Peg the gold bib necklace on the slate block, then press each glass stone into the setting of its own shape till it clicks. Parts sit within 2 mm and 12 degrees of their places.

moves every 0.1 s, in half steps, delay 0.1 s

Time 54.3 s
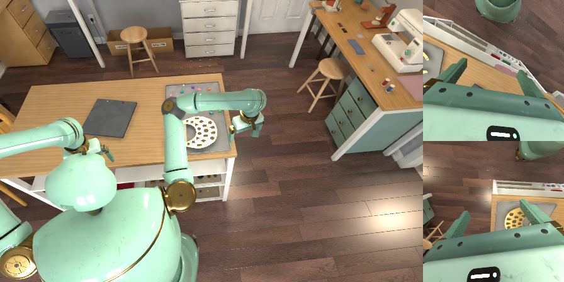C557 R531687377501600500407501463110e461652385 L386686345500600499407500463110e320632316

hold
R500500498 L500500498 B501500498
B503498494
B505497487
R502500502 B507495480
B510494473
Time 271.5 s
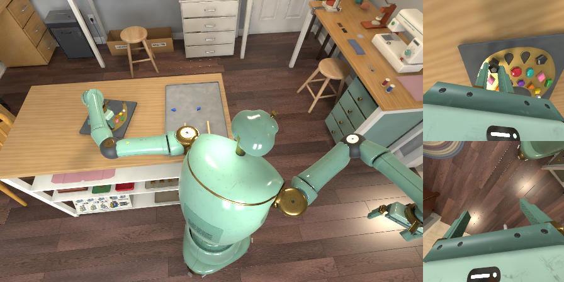C557 R653703290500600499418501557110e628669355 L358739430500600500410500544021e393692367

hold
hold
L502504500498500500500
L504510497498500498500
L502512498
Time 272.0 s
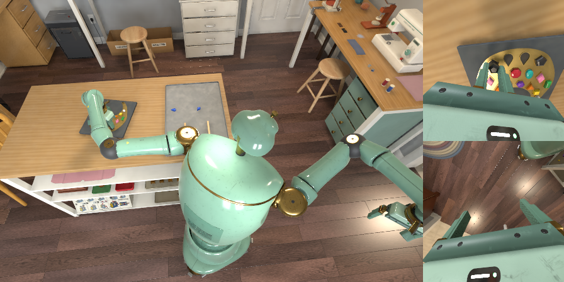C557 R653703290500600499418501557110e628669355 L358740430500600499410501544021e393692367

L500510498
L500510500
L500510500
L500510500
L500510500
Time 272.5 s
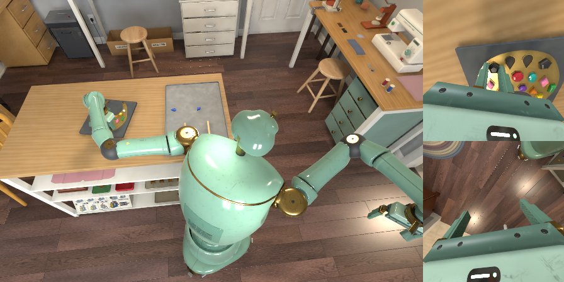C557 R653703290500600499418501557110e628669355 L358742430501600499410501544021e393694367

hold
hold
hold
L498500500
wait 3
L500500500
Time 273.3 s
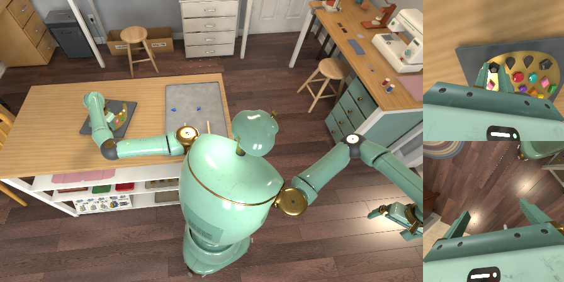C557 R653703290500600499418501557110e628669355 L358743430501600499410501544021e393694367

hold
hold
hold
L500500500500500500514
L500500500500500500505
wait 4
L498498498
L500492498
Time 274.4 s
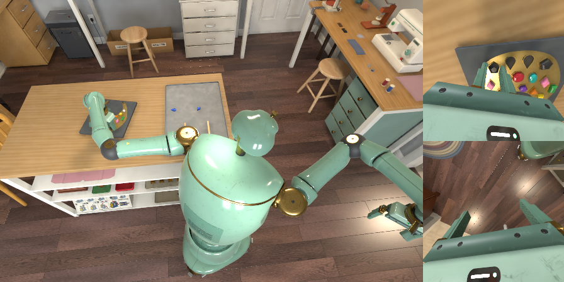C557 R653703290500600499418501557110e628669355 L358743430501600499410501544026e393694367

L500486500
L500482500
L502482500500502500503
L517482504500514500500
L536486511500528500500
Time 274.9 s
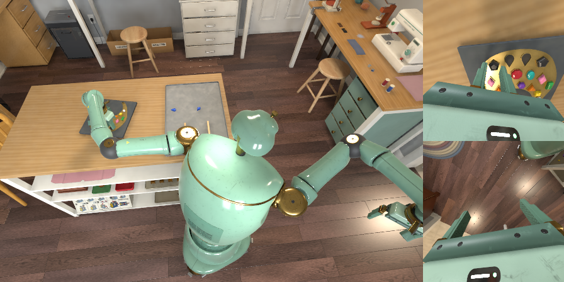C557 R653703290500600499418501557110e628669355 L358739430501600499410501544029e393692367

L557490517500544500500
L572494523500558500500e499514496
L582496527502562500500e498518500
L591498530502562500500e499516506
L597500529500564500500e498512514
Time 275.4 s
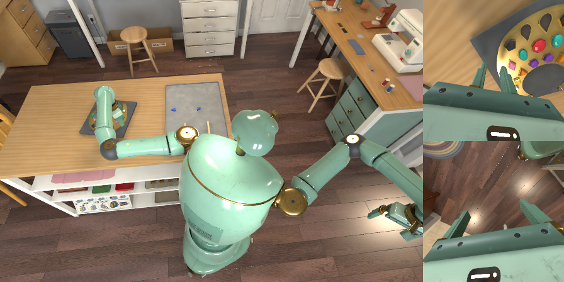C557 R653703290500600499418501557110e628669356 L375737436500600499440501580029e393693366

L597500529500564500500e497512521
L595498530500562498500e494510531
L597498529500564498500e495510537
L597500531502564498500e496510543
L597500531502564498500e496510549
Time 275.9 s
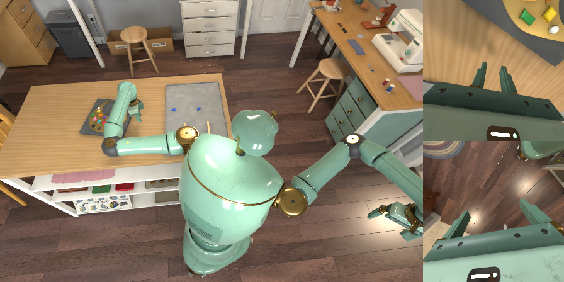C557 R653703290500600499418501557110e628669355 L398737443500600499488501599029e392695372

L595498530502562500500e498510557
L595498530500562500500e501508566
L595500530500562500500e503510570
L595500530500564500500
L593498530502562500500
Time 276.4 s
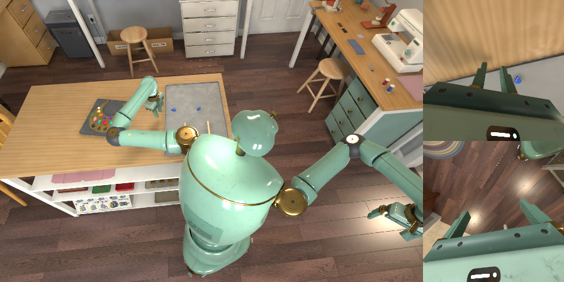C557 R653703290500600499418501557110e628669356 L423737452500600499544501590029e392698388

L595498530502562498500
L595498530502562498500
L595498530502562500500e532502589
L593498530502562500500e538504590
L593500530500564500500
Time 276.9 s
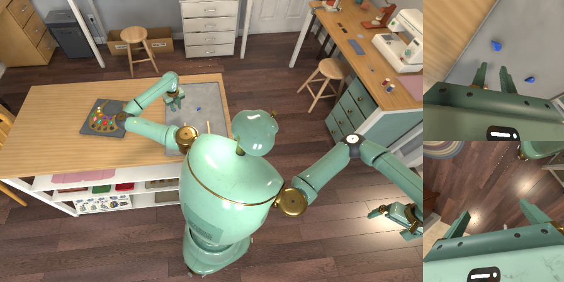C557 R653703290500600499418501557110e628669356 L448737460500600500586500552029e397698410

L591500530500562500500
L586506527502562500500
L574516522502562498500
L557524519502560498500
L536524513502548498500
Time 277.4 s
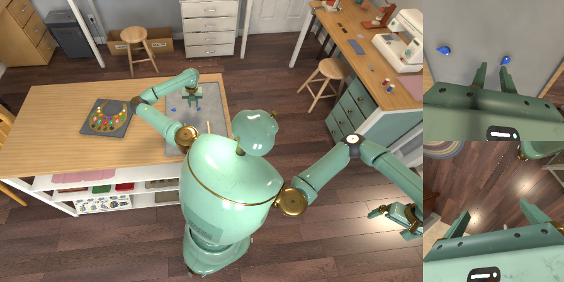C557 R653703290500600499418501557110e628669356 L471739467499600499600501496029e410696431

L521520507502534500500
L508510503502518500500
hold
hold
hold
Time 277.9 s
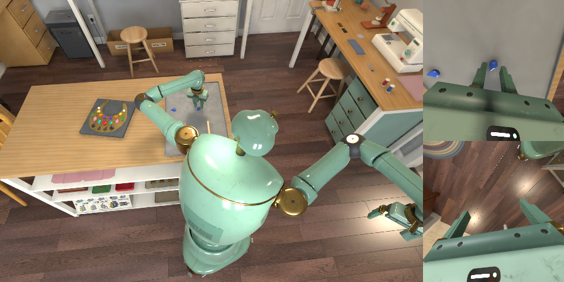C557 R653703290500600499418501557110e628669355 L477743469500600500595500469029e414696435

hold
L500504502
L501508504500500498500
L501512504
L500512500
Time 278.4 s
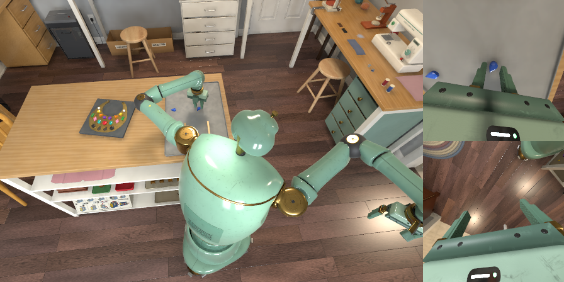C557 R653703290500600499418501557110e628669355 L477745470500600500595499470029e414697435

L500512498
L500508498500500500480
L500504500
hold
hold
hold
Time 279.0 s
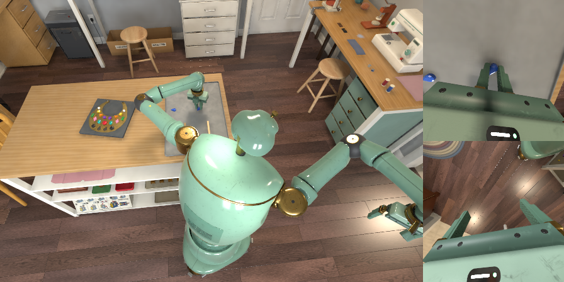C557 R653703290500600499418501557110e628669355 L477747470500600500595500469018e413697435

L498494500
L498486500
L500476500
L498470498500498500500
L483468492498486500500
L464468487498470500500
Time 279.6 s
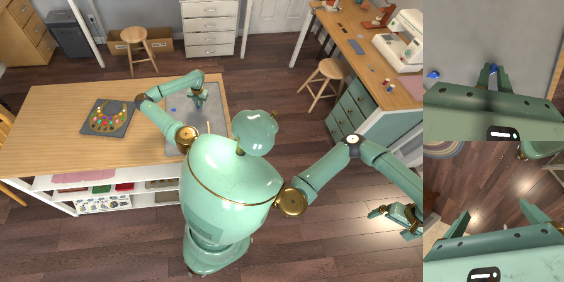C557 R653703290500600499418501557110e628669355 L477743470501600500595499470018e414696435

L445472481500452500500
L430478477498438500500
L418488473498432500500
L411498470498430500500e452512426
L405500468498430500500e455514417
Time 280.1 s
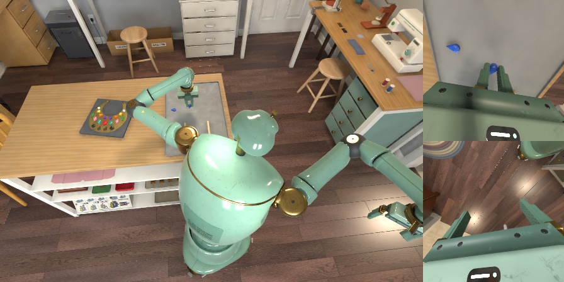C557 R653703290500600499418501557110e628669355 L462736465501600500599499514018e404696423

L405500468498430500500e458510413
L405500468498430500500e466504414
L405502468498430500500e472500413
L405502468498430500500e479496416
L405500468498430500500e485492421
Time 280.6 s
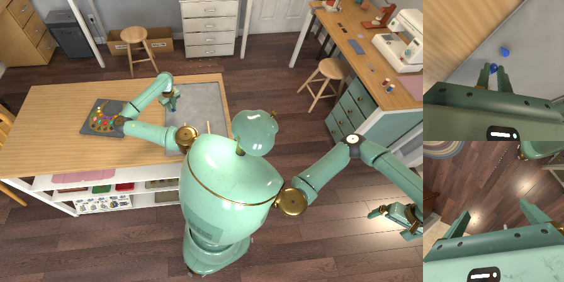C557 R653703290500600499418501557110e628669355 L435737456501600500566499575018e393699396

L405500468498430500500e490492423
L405500468498432502500e494490428
L405500470498432502500e497488434
L405500470498430500500e500488439
L405500468500430500500e503488445
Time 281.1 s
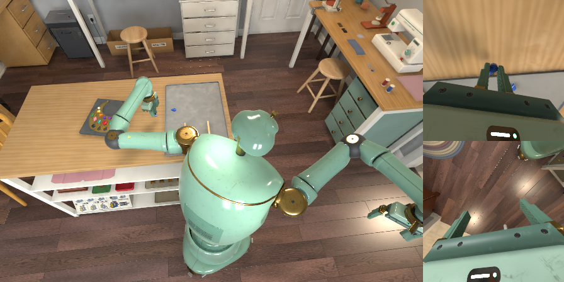C557 R653703290500600499418501557110e628669355 L413737448501600500515500599018e391697380

L405500468500432500500e504488453
L405500468498430500500e505486461
L405500470498430500500e504486471
L405500470500430502500e505486475
L405500470500430502500e504486481
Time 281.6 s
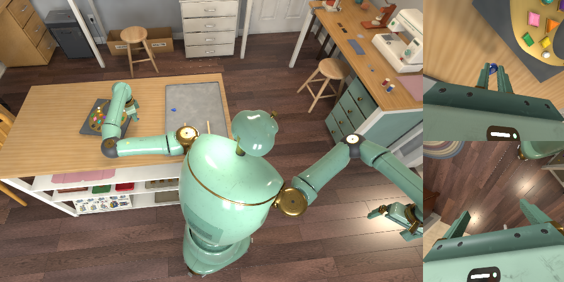C557 R653703290500600499418501557110e628669355 L385737439501600499447501585018e393693367

L405500468500432500500e503486490
L405500470500432500500e502486498
L407502470498432500500e501486504
L412502474498430500500e500486512
L424506478500430502500e498490514
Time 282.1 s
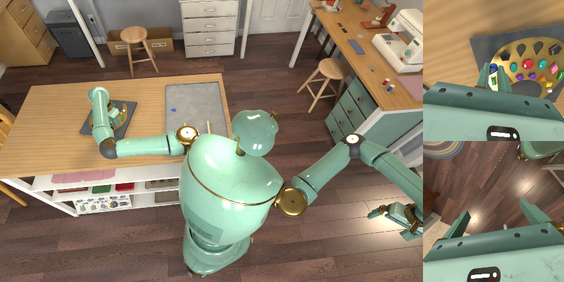C557 R653703290500600499418501557110e628669355 L361737431501600499407502537018e393689367

L441512482500434502500
L460512487500446502500
L475508493500460500500
L488504498500478500500
L496502501
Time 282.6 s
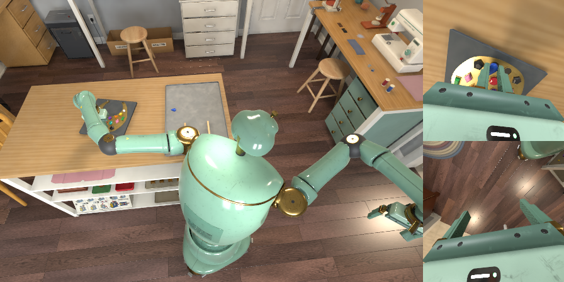C557 R653703290500600499418501557110e628669355 L349739427500600500400500490018e393687370

hold
hold
L502500502498502500500
L502500502496502501500
L501500504496500503500
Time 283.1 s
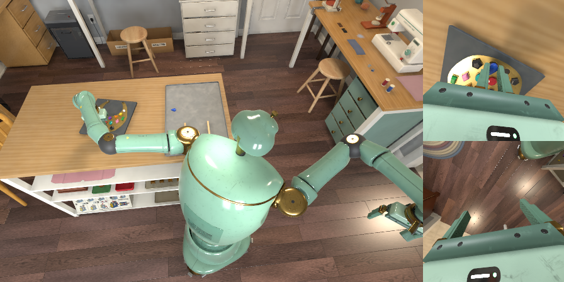C557 R653703290500600499418501557110e628669355 L349739427500600499401500488018e393687371

L501500504496500503500
L500502502
L500506500
L500510498
L500510498
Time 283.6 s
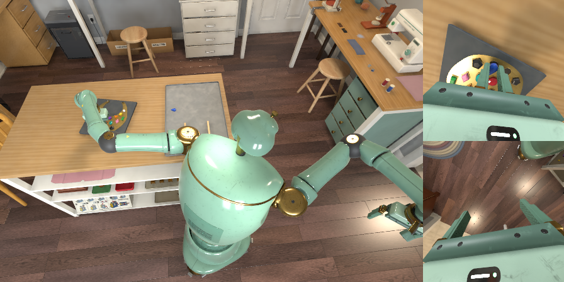C557 R653703290500600499418501557110e628669355 L349741428499600497401499488018e393687371

L500508500
L500506500
L500508500
L500510500
hold
